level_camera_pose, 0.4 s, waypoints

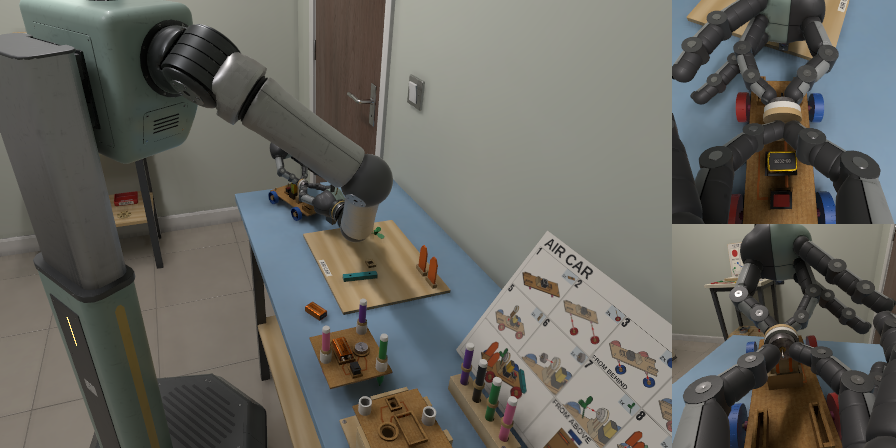R -65 657 1286, -57 0 82, 82 0 57, 7, tips 0 -12 143, 23 78 145, 0 12 147, -23 84 143. L -95 650 1321, 43 65 -62, -82 -1 -57, 0, tips 0 8 142, 23 -96 135, 0 -5 144, -23 -96 135. Base. Camera 743, 1 52 86, 100 -2 0
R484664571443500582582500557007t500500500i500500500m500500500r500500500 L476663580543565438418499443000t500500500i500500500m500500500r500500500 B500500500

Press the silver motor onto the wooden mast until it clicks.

R483664571442499582582500558000t500508497m500483493r500505496 L477662580544564437418500443000t500488496i500506505m500519490r500506505
